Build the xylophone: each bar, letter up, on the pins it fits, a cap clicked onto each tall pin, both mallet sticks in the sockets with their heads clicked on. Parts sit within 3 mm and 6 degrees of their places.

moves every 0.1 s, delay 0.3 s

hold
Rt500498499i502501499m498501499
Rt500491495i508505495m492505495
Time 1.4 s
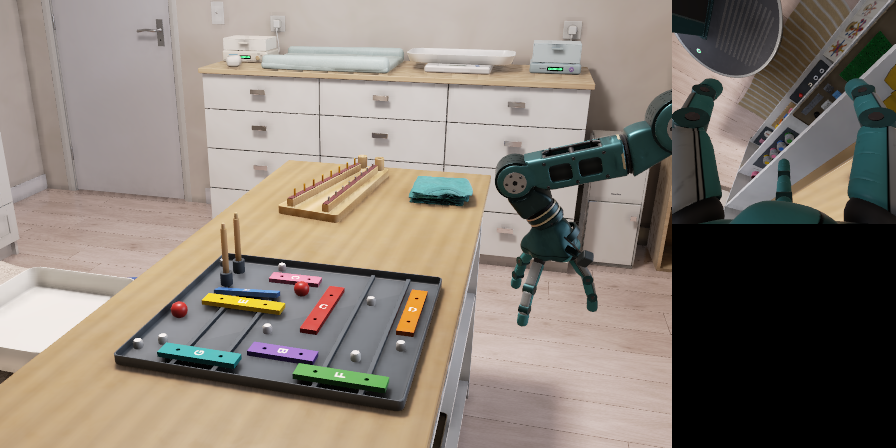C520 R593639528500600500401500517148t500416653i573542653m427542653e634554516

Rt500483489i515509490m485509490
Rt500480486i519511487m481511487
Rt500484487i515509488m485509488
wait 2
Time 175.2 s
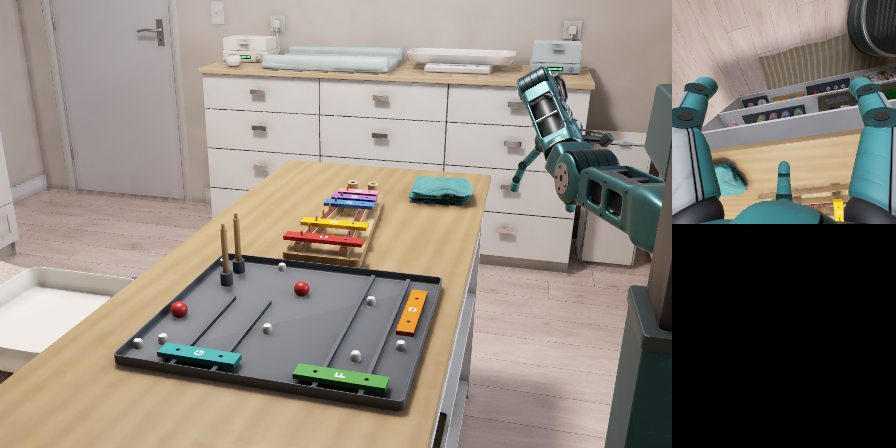C520 R616609593506600504414507449148t500412650i576544651m424544651e604580522

B497499501
B501499508
B502499517
B502499526
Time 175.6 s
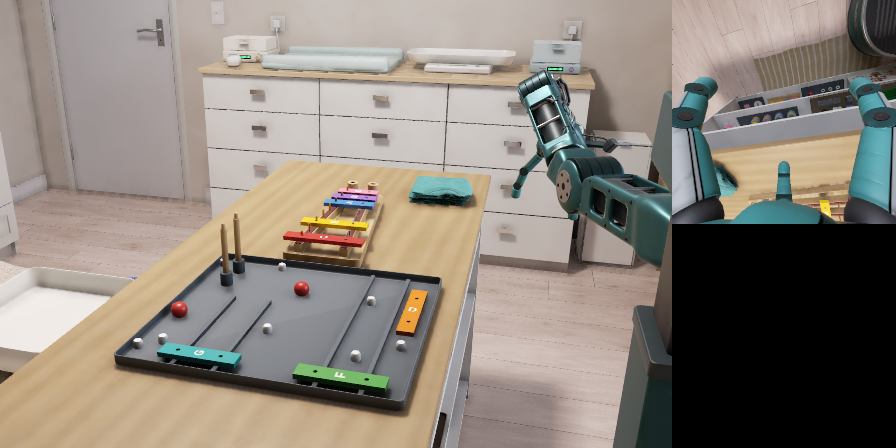C520 R614609584506600504414507449148t500412650i576544651m424544651e602580513

R498499499 B502499534
B503499541
R499500500 B504499547
B505499554
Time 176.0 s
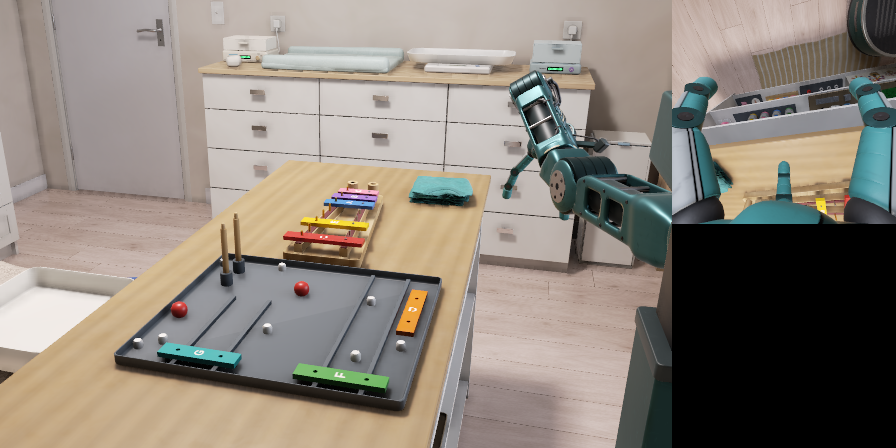C520 R608609585506600504416507446148t500412650i576544651m424544651e598580514

B505499560
R499500500 B505499566
B505499570
B506499574
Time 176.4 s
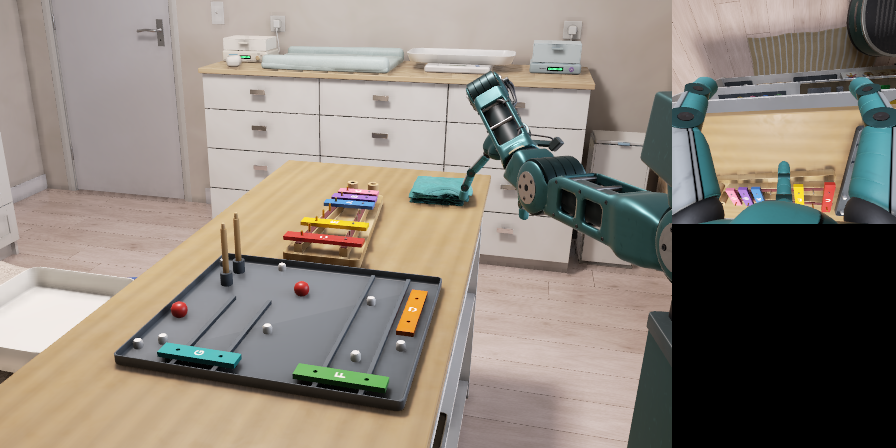C520 R584609585506600504424507435148t500412650i576544651m424544651e584580513

B507499579
R499500500 B507499583
B507499585
B507499586
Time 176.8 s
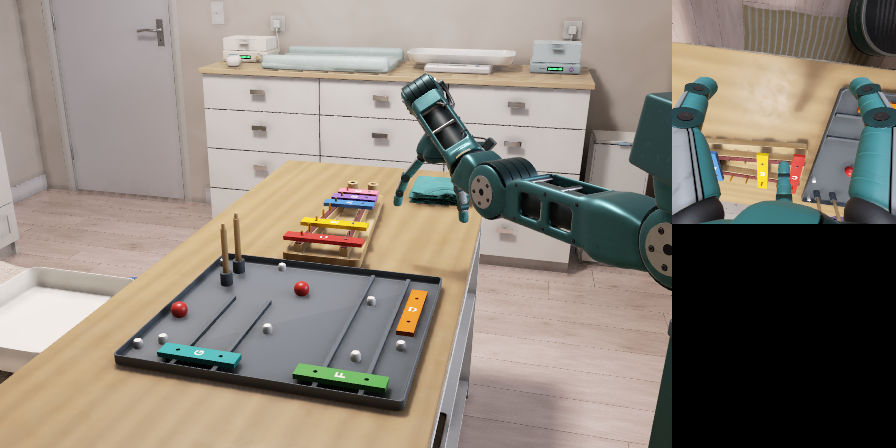C520 R549609579505600506439507421148t500412650i576544651m424544651e563580509

B507499587
B507499587
B508499586
B508499585
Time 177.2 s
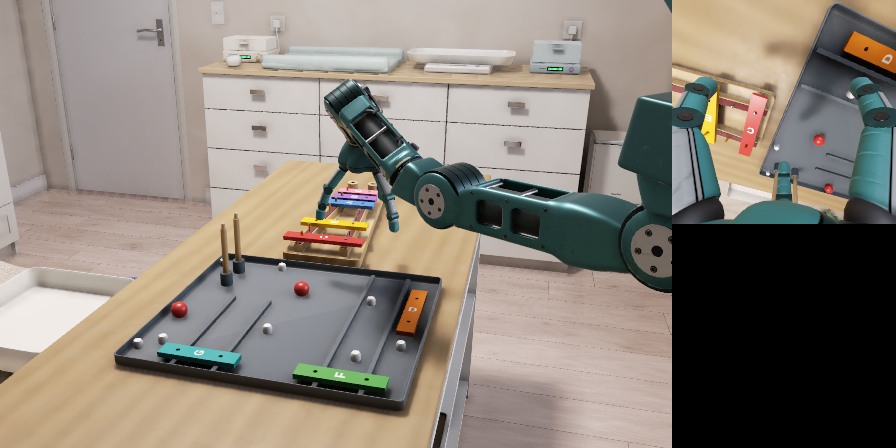C520 R509609563503600507460507409148t500412650i576544651m424544651e541579498

B507499583
B507499579
B507499574
B506499570
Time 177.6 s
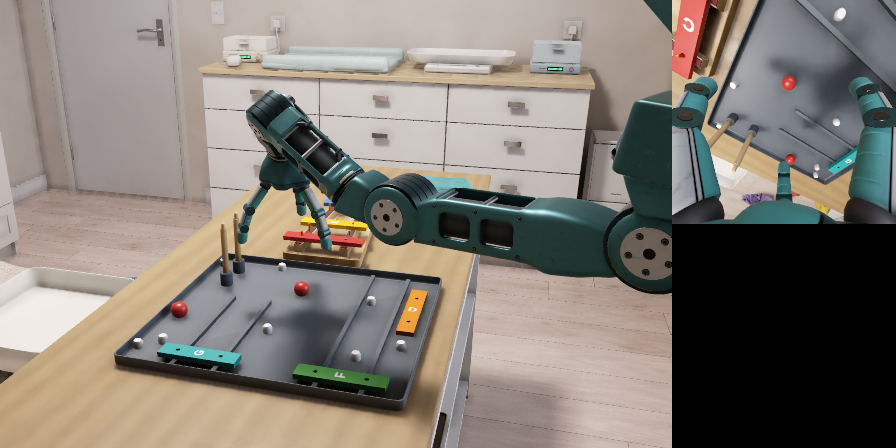C520 R475609537502600507483507402148t500412650i576544651m424544651e521579482

R501500501 B506499565
B506499557
B505499551
R500500501 B504499544
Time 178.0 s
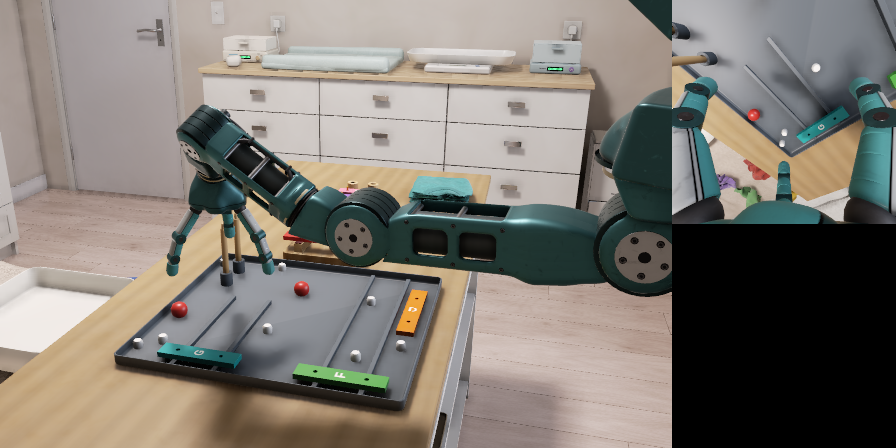C520 R451609508500600507505507400148t500412650i576544651m424544651e508579464

B504498535
B504498526
R501500502 B503498519
B502498511
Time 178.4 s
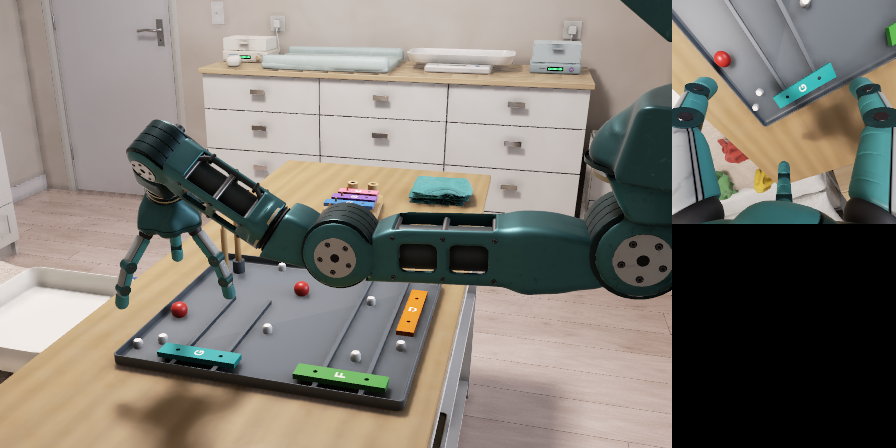C520 R438609485499600507521507402148t500412650i576544651m424544651e501580450

hold
hold
hold
hold
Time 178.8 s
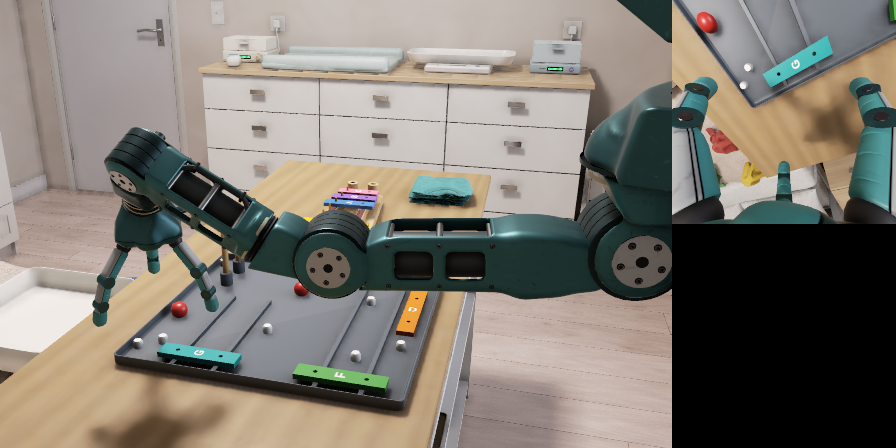C520 R434609475498600507527507404148t500412650i576544651m424544651e499580445

hold
R500500500
hold
hold
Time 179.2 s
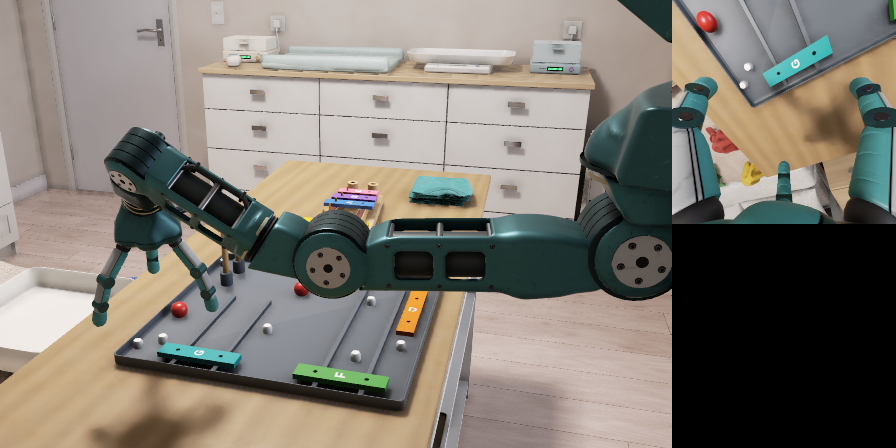C520 R434609476498600507526507404148t500412650i576544651m424544651e499580445

R504504504501503500500 B500500500
R508508509501507500500
R513514514502513500500
R516517518503518501500
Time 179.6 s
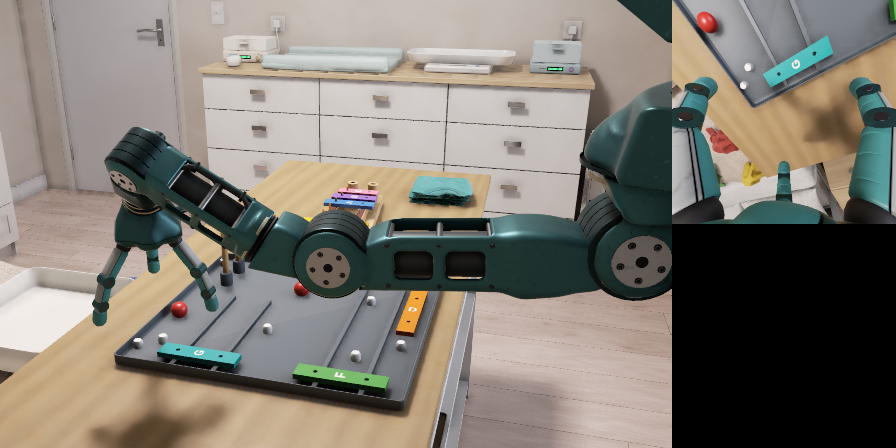C520 R434609476498600507526507404148t500412650i576544651m424544651e499580445

R519521522505522500500
R521523523505525500500
R520523521504522499500
R516520518503517499500
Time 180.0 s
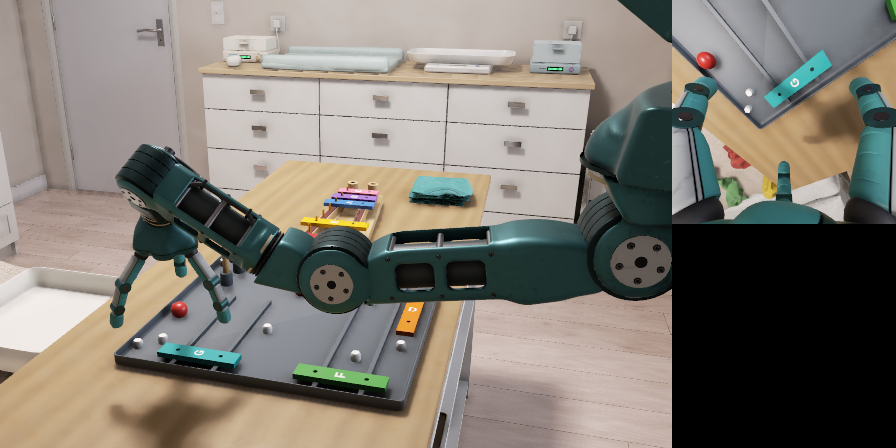C520 R440616483499599511504511401148t500412650i576544651m424544651e500586447

R511515512502510499500
R506510506501504499500
R503505503501501500500
R501503502
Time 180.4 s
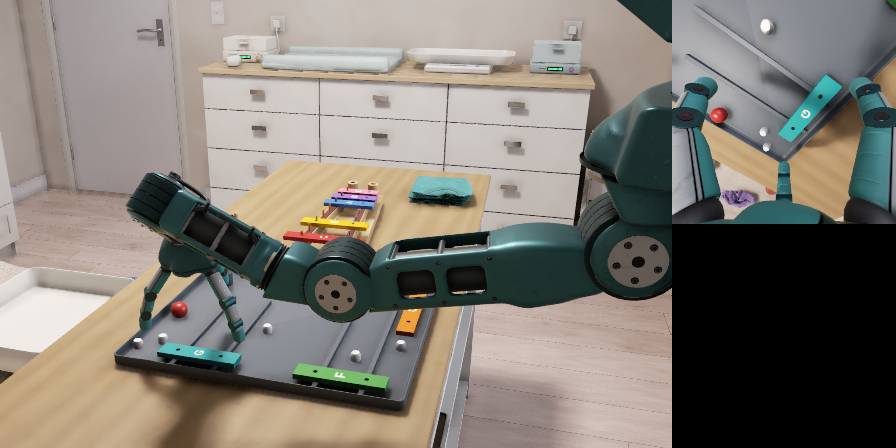C520 R448625491504599516475517405148t500412650i576544651m424544651e502591450

hold
hold
hold
R501503500
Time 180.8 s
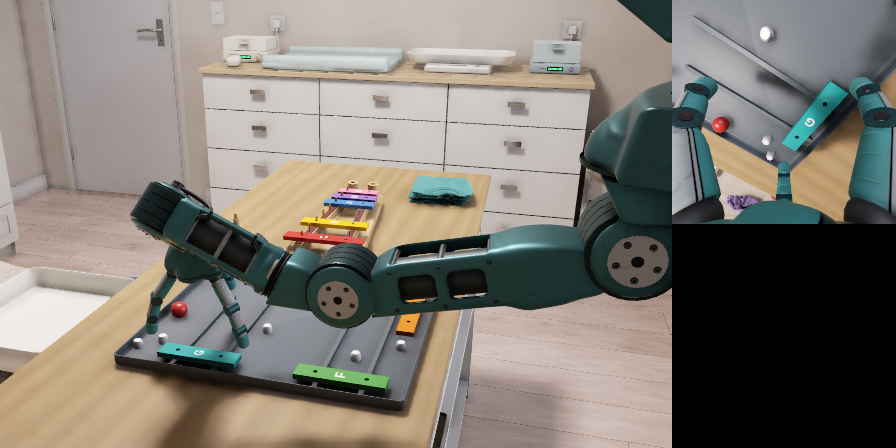C520 R449627493505598517473518405148t500412650i576544651m424544651e503594451

R501507500
R501511500
R500512500
R500512500500500499500
R500511500t500508502i498499501m502499501
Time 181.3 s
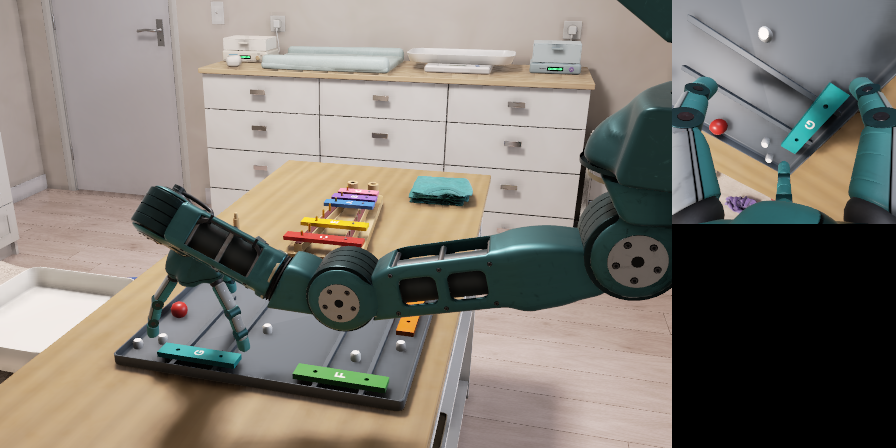C520 R449629493505598517474518405148t500412650i576544651m424544651e503595451

R500509500t500510503i493496502m507496502
R500506500t500509502i491495502m509495502
R500503500t500505501i494496501m507496501
Ri499500501m501499501
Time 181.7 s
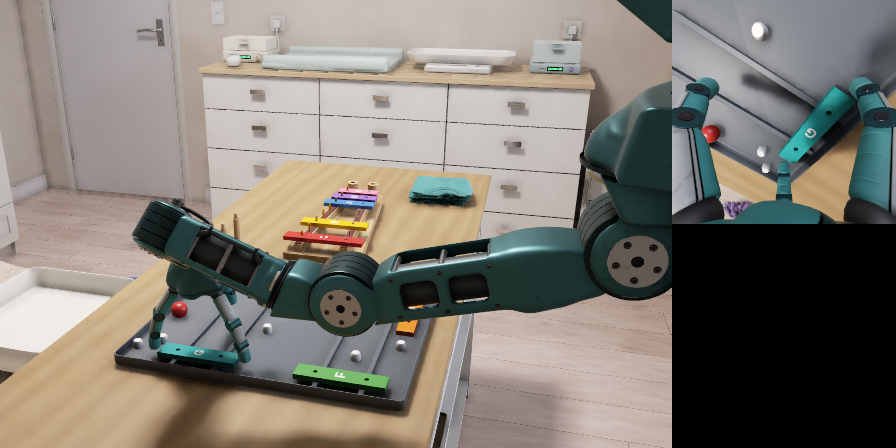C520 R449634493506598517474518405148t500415651i575543651m425543651e503596451

hold
Rt500499501i492496503m508496503
Rt500503502i487492504m513492504
Rt500505502i485491504m515491504
R500498500
R500490500
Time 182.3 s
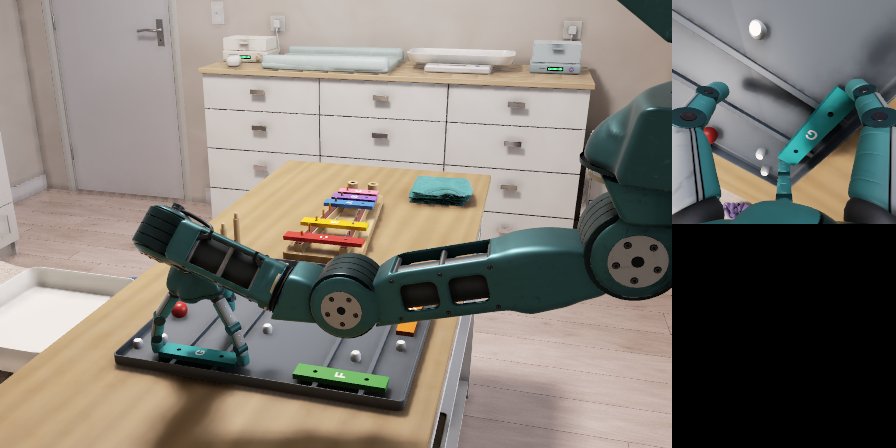C520 R449635493505598517474518405146t500422653i572542652m428541652e504597451

R500479500
R500469500
R500465500
R500471500
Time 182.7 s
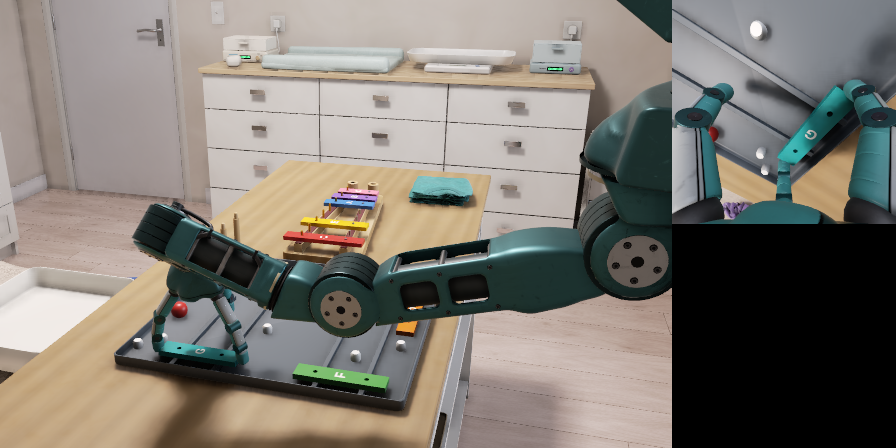C520 R449634493506598517474518405141t500427655i571541652m429541652e503596451

R500481500
R500491500
hold
hold
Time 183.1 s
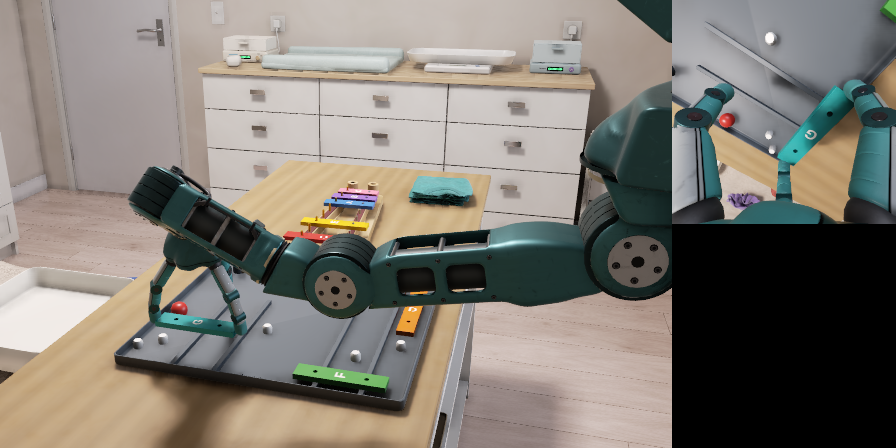C520 R449621493505598517474518405140t500428655i571541652m429541652e502589451

hold
R500498500
R500494500e500494501
R500488500e500488501
R501482500e500483501
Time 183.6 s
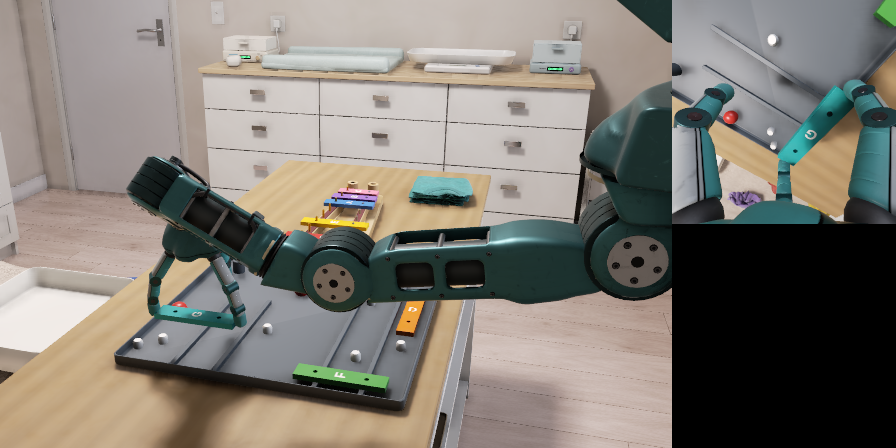C520 R449619493506598517474518405140t500428655i571541652m429541652e501588451

R501478500e500479501
R500474500e500475501
R500474500e499474501
R500475500e500476501
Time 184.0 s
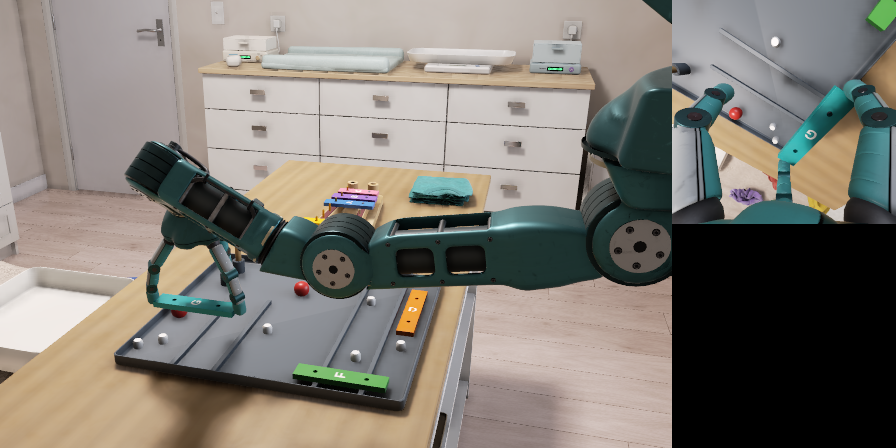C520 R449612493506598517474518405140t500428655i571541652m429541652e501583451

R500478500e500478501
R500479500e500479501
R500481500e500480501
R500480500e500480501
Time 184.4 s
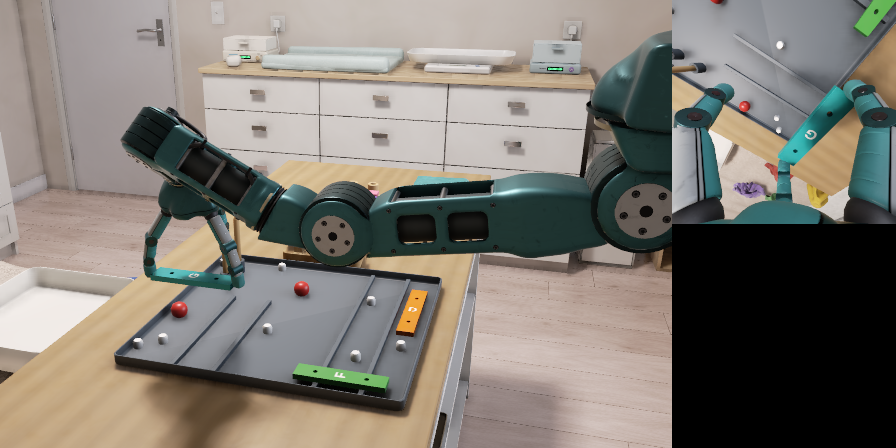C520 R449601493505598517474518405140t500428655i571541652m429541652e501572452

R500481500e500481501
R500481500e500481501
R500481500e500481501
R500481500e500481501
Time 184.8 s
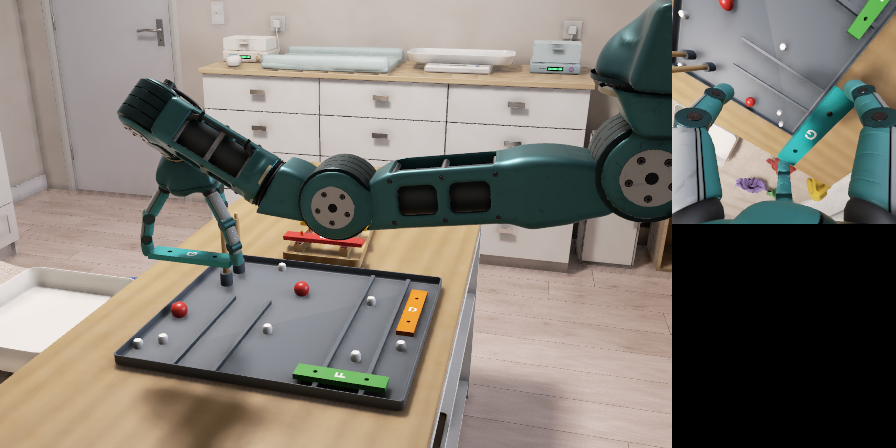C520 R449592493505598517474518405140t500428655i571541652m429541652e501564452

R500481500e500481501
R501483500e500483501
R501481500e500481501
R500479500e500478501
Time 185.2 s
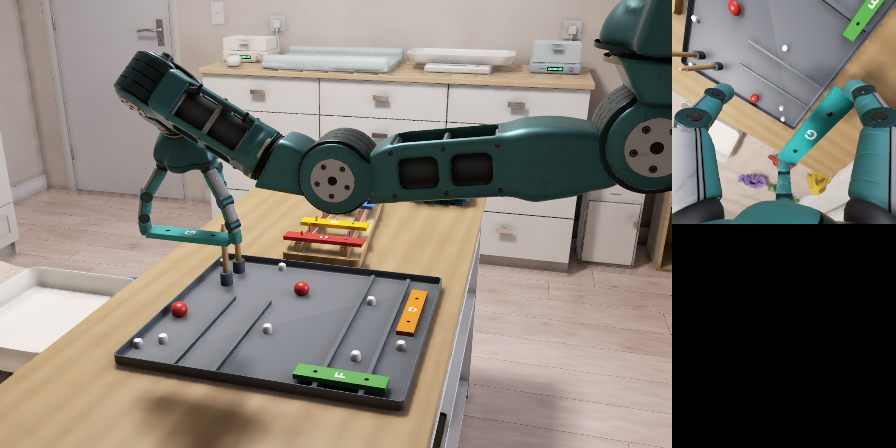C520 R449584493506598517474518405140t500428655i571541652m429541652e501555452

R500478500e500477501
R500481500e501480500
R500487500e501485500
R500493500
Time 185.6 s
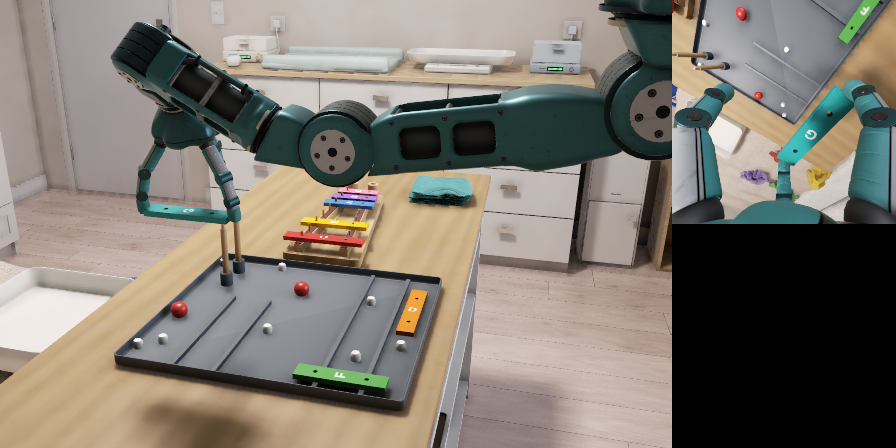C520 R449576493506598517474518405140t500428655i571541652m429541652e501547452

hold
hold
hold
hold
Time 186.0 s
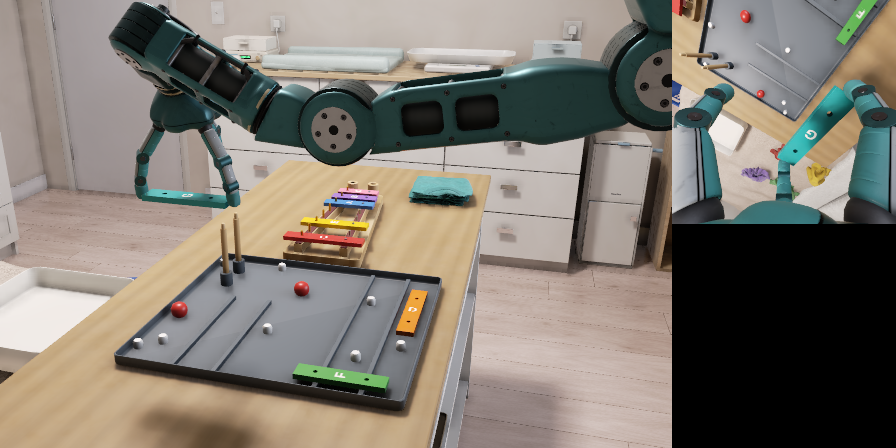C520 R449571493506598517474518405140t500428655i571541652m429541652e501540451

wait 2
B500500497
B499500491
B498500482
B498500473
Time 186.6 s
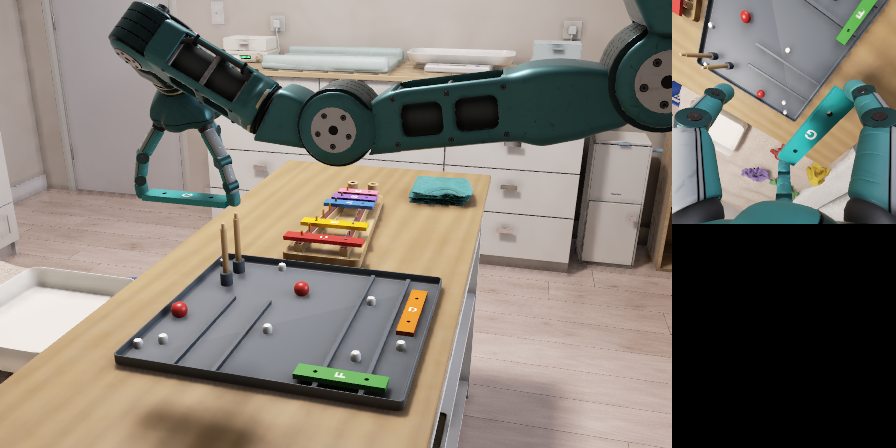C520 R449571493506598517474518405140t500428655i571541652m429541652e501540451

R501499501 B498500466
R501499502 B497500459
B496500452
B496500445
